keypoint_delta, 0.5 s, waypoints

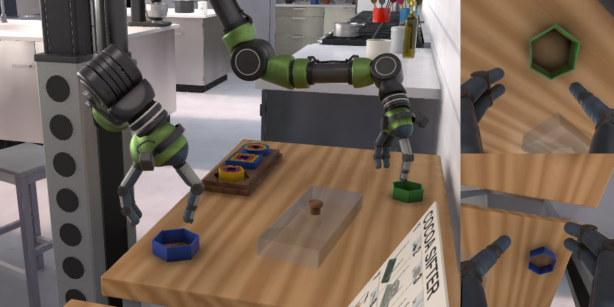R -111 369 867, 0 100 1, -100 0 3, 68, tips 0 -43 145, 12 42 147, -12 42 147. L 396 446 1329, -1 100 0, 24 1 -97, 84, tips 0 51 145, 12 -50 147, -12 -50 147. Base. Camera 1336, 0 29 96, 100 0 0

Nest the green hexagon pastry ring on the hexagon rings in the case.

R500500500504500500495500500t500500500i500501500m500500500 L535508484509499496495500502t500500500i500500500m500500500 B500500500
